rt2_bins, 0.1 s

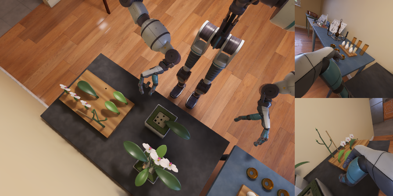R 489 -170 154, 74 35 -58, 42 -91 0, 12, tips 22 35 153, 23 81 155, 9 54 93. L 341 422 131, 74 -27 -62, -35 -94 0, 119, tips 21 22 147, 30 -138 149, 6 -138 150. Base. Camera 786 56 1147, -26 -19 -95, -59 81 0

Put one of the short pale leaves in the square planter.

0 133 120 121 128 129 112 228 128 128 128 128 128 128 128 128 128 128 128 128 128 128 128 0 128 128 128 128 128 128 128 128 128 128 128 128
